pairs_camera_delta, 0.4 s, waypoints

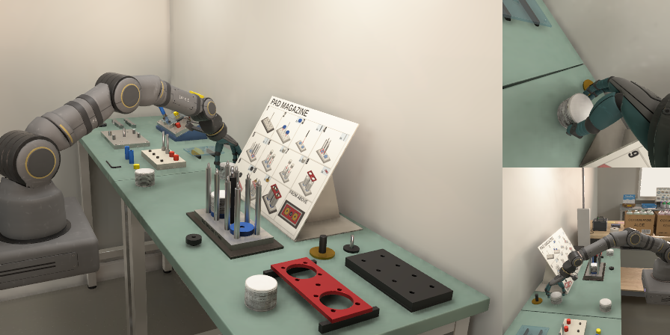R -75 -8 1576, -3 96 29, 74 -18 65, 62, tips 12 2 104, 20 77 106, 6 76 105. Base. Camera 1340, 3 -96 -29

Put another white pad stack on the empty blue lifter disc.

position x=+0 y=+0 z=+0 grip=-14 thumb thumb_x=+0 thumb_y=+8 thumb_z=+0 index index_x=+0 index_y=-7 index_z=+0 middle middle_x=+0 middle_y=-8 middle_z=+0
